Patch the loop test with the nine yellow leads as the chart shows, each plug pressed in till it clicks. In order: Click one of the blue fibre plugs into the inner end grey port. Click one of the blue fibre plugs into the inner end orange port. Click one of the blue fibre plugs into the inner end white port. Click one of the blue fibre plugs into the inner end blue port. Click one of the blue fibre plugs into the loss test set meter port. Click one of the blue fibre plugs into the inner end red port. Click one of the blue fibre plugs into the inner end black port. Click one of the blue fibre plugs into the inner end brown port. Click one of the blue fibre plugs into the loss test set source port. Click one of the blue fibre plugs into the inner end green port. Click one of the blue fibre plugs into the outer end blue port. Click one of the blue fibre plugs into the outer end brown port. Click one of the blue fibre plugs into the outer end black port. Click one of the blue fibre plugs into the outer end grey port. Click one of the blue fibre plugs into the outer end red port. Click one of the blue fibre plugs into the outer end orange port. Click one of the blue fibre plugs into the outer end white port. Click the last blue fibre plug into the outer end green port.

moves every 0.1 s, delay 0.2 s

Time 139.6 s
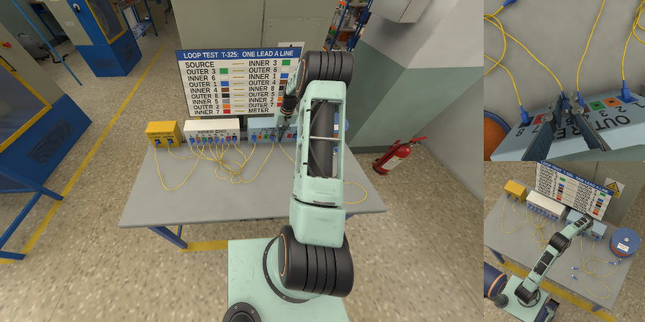C551 R554655415500600502400500492012e543538340

R500500508
R500501509
R499501510
R499501511
hold
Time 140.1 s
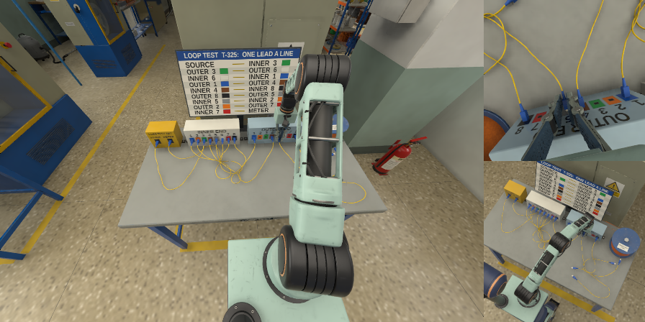C551 R554655416500600501400500492012e543540342

R500501504
R500501502
R500501500
hold
R500500500
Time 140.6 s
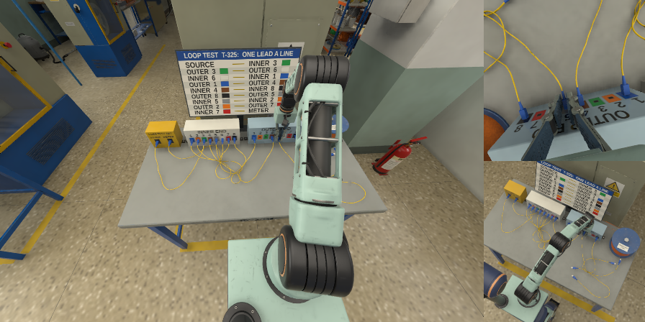C551 R553655417500600502400500492012e543540342

hold
hold
R500500500500499500510
R500500500500499500509
R500500500500500500500
hold
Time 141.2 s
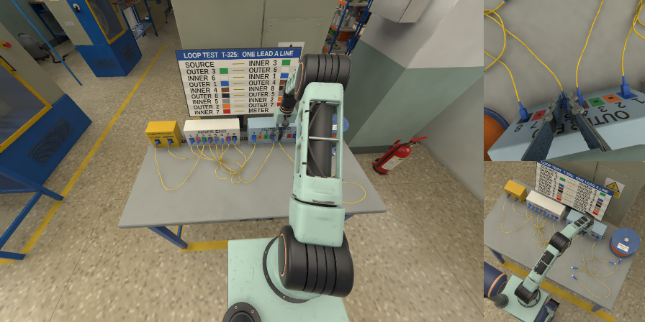C551 R553655417500600502400500491015e543540341

hold
hold
R511489496500502500506
R524480492500507500500
R543484489500516500500
R557494488499526500500
